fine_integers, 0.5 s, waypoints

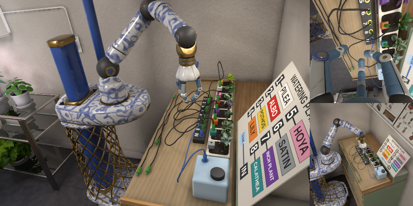R 473 -116 208, 0 -1 -100, 73 -68 1, 35, tips 0 -45 147, 14 8 147, -13 8 147. Base. Camera 622 -910 661, -31 81 -50, 95 29 -11
47330,-11622,20786,28698,12470,-72,3489,0,-4504,14675,1358,786,14688,-1340,800,14653,0,0,0

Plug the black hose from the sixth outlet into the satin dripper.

43636,-17883,20736,22819,21574,-100,3470,0,-4519,14676,1368,726,14664,-1311,789,14641,5,1,0
